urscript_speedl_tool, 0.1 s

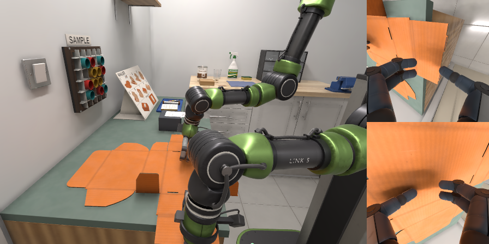R 13 405 614, -17 90 -40, 6 -40 -92, 38, tips 0 -28 128, 12 28 130, -12 28 130. L 23 389 311, -11 85 51, -8 50 -86, 40, tips 0 29 130, 12 -28 130, -12 -28 130. Base. Camera 1240, 1 38 93, 100 -3 0

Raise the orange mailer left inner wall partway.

speedl(in_tool([0.000, 0.000, 0.000, 0.00, 0.00, 0.00]), a=5) # right
rq_move(138) # right
set_thumb([0.000, 0.000, 0.000]) # right
set_index([0.000, 0.000, 0.000]) # right
set_middle([0.000, 0.000, 0.000]) # right
speedl(in_tool([-0.005, 0.001, -0.001, 0.00, 0.00, 0.00]), a=5) # left
rq_move(174) # left
set_thumb([0.000, 0.000, 0.000]) # left
set_index([0.000, 0.000, 0.000]) # left
set_middle([0.000, 0.000, 0.000]) # left
set_base([0.000, 0.000, 0.00])
